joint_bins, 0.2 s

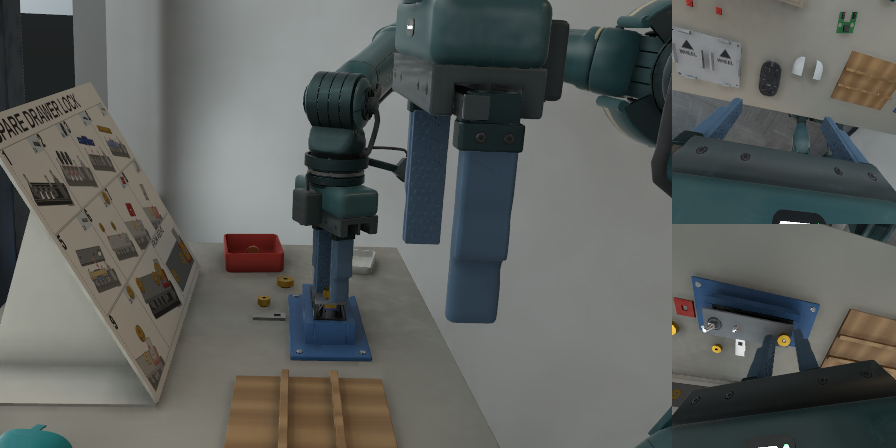R joints 98 35 -108 101 -86 75 39, 456 -136 70, 0 1 -100, -43 90 1, 27. L joints -31 128 35 99 121 -84 28, 438 342 253, 0 0 -100, 0 -100 0, 110. Torso joints 345. Base. Camera 521 709 360, -8 -97 -25, -100 7 5

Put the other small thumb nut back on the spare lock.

129 128 129 128 129 129 128 64 128 128 128 128 128 128 128 255 128 128 128 128
